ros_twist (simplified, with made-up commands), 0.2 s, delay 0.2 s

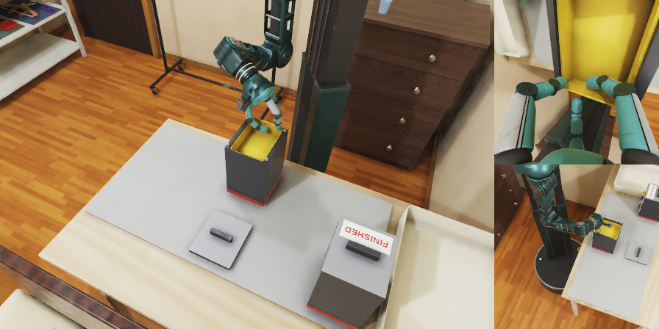R 129 271 221, -39 31 -87, 33 -83 -45, 37, tips 0 -27 152, 23 13 152, -24 14 152. Base. Camera 331 997 900, -11 -65 -76, -99 16 1

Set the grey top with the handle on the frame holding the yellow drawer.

twist: {linear: {x: 0.151, y: -0.049, z: 0.063}, angular: {x: -0.09, y: -0.04, z: -0.18}}
gripper: {position: 0.036}
thumb: {thumb_x: 0.000, thumb_y: 0.000, thumb_z: 0.000}
index: {index_x: 0.000, index_y: 0.000, index_z: 0.000}
middle: {middle_x: 0.000, middle_y: 0.000, middle_z: 0.000}
cmd_vel: {linear: {x: 0.000, y: 0.000}, angular: {z: 0.00}}
